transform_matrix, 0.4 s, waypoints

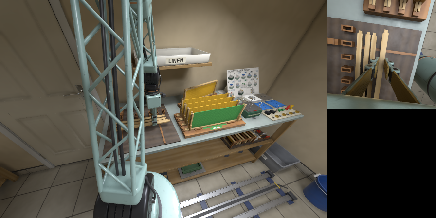R -136 -452 77, 0 -1 -100, 2 100 -1, 20. Base. Head -106 37. Camera -43 126 629, -22 -77 -60, -96 27 0
matrix: -1.000 0.020 -0.001 -0.136 0.020 1.000 -0.007 -0.452 0.001 -0.007 -1.000 0.077; gripper: 0.020
base: 0.000 0.000 0.000
head: -1.846 0.647

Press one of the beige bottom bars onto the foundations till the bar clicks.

matrix: -1.000 0.021 -0.001 -0.227 0.021 1.000 -0.004 -0.457 0.001 -0.004 -1.000 0.213; gripper: 0.010
